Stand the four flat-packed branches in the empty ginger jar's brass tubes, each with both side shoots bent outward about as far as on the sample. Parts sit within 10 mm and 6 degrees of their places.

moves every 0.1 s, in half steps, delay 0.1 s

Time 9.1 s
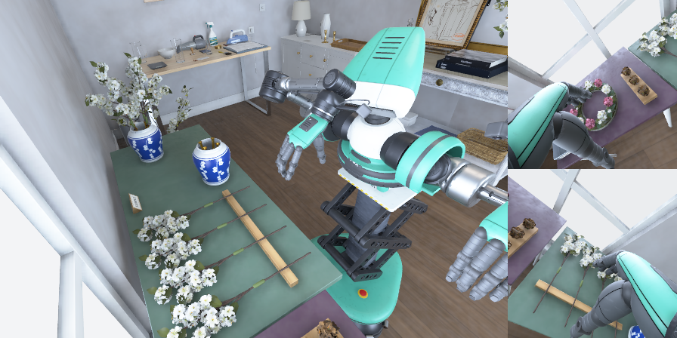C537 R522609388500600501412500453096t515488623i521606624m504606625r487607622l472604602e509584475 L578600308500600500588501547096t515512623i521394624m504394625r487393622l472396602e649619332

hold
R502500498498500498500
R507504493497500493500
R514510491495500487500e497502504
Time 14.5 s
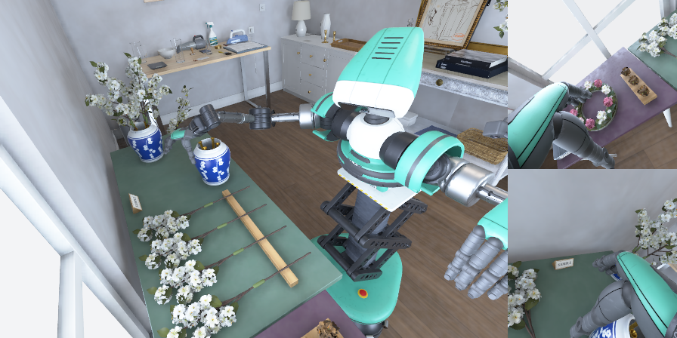C537 R416635454474597502410475536096t515488623i521606624m504606625r487607622l472604602e494630510 L578600309500600499588501547096t515512623i521394624m504394625r487393622l472396602e649619332

Rt557554489i503522488m500522495r499512496l498504497
Rt554581469i505532477m500536486r497525488l494507495
Rt518590453i505526479m500533483r496528483l491513489
Rt487569460l490516486
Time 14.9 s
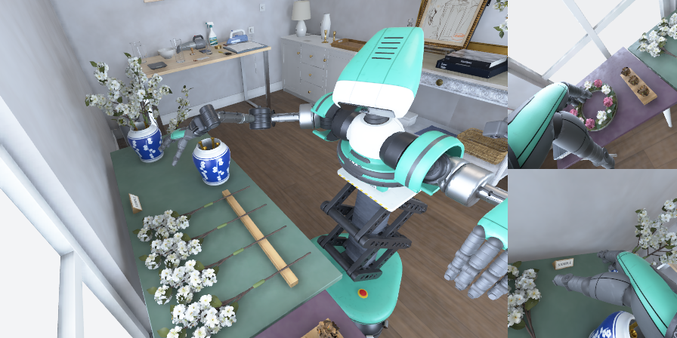C537 R416635454474597502410475536069t578549607i525631610m504635617r486624615l469607601e494630510 L578600309500600499588501547096t515512623i521394624m504394625r487393622l472396602e649619332

Ri501506493m501510491r498510492l493512489
Rt488511494i500501498
Rt496502500i499484509m500493505r500498502l499501498
Rt502497502i498461511m500468514r501480510l501491506
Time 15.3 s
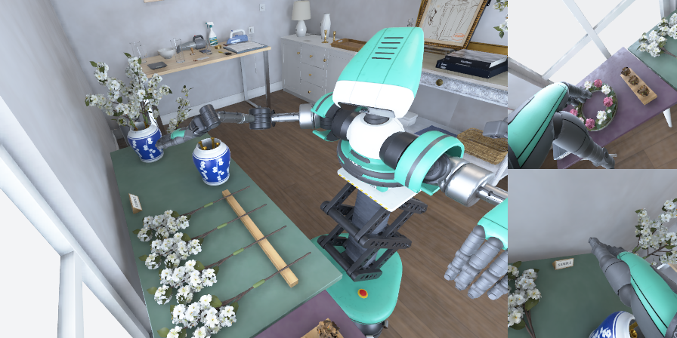C537 R416635454474597502410475536028t560601575i526638603m505650606r483639603l461620589e494630510 L578600309500600499588501547096t515512623i521394624m504394625r487393622l472396602e649619332

Rt503496503i497449504m500446510r503457510l505472511
Rt505495503i498460495m500451500r503448500l506458505
Rt503496502m500468494r502460492l506461496
Rr501480492l503476492
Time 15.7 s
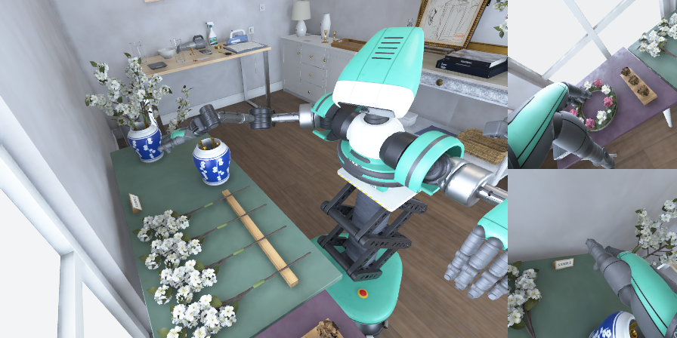C537 R416635454474597502410475536000t563597579i523586609m504594616r486590612l466585599e494630510 L578600309500600499588501547096t515512623i521394624m504394625r487393622l472396602e649619332

Ri500497497m500493497
Rl501496498
Ri500498498 Lt505497501i500497499m500499500
Lt534476501i501487494m500492499r500497499
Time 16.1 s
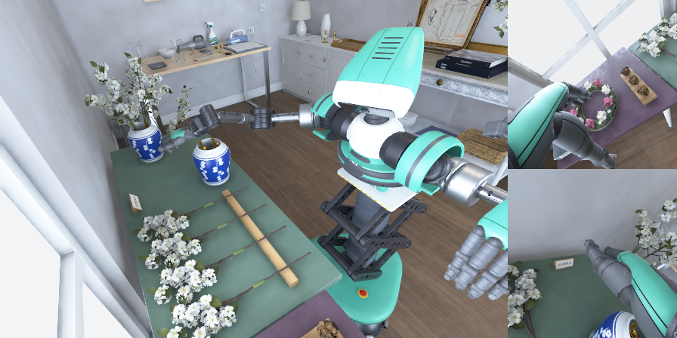C537 R416635454474597502410475536000t564596579i523581605m504585612r487579606l469569591e494630510 L578600309500600499588501547096t515512623i521394624m504394625r487393622l472396602e649619332

Lt557446489i503478488m500478495r499488496l498496497
Lt554419469i505468477m500465486r497475488l494493495
Lt518410453i505474479m500467483r496472484l491487489
Lt486431460m500479486r496480486l490484486
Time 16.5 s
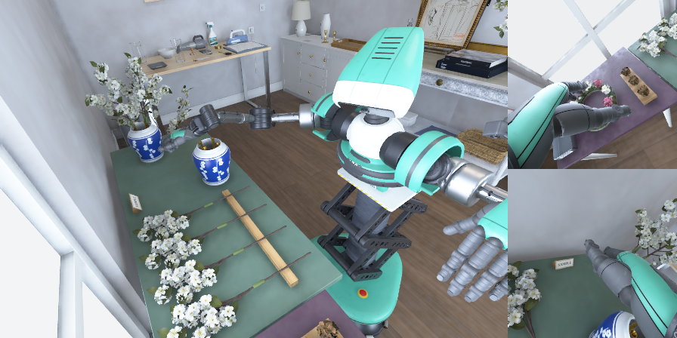C537 R416635454474597502410475536000t564595579i523580605m504585611r487579606l469568591e494630510 L578600309500600499588501547068t578451607i525369610m504366617r486375615l469393601e649619332

Li501494493m500489491r498489491l493488489
Lt489489493m501496496
Lt496498500i499515509m501508505r500502501l499499498
Lt502503502i498539511m501533514r502520511l501509506
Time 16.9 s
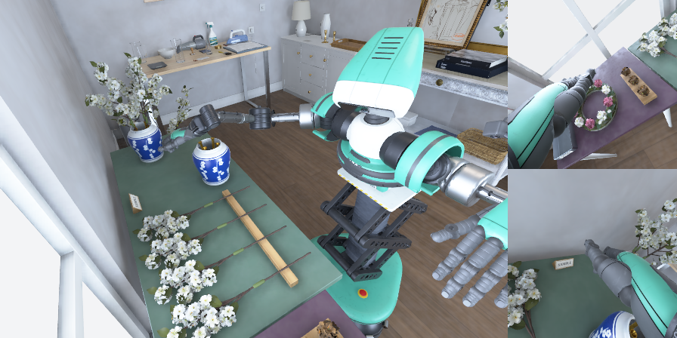C537 R416635454474597502410475536000t564595579i523580605m504585611r487579606l469568591e494630510 L578600309500600499588501547028t560399575i526361603m504350606r483359603l461380589e649619332

Lt503504504i497551504m500551509r503544511l505528511
Lt502504503i498540495m500550499r503552501l506542505
Lt504503501i499520493m500532494r502541492l506539496
Ll503524492
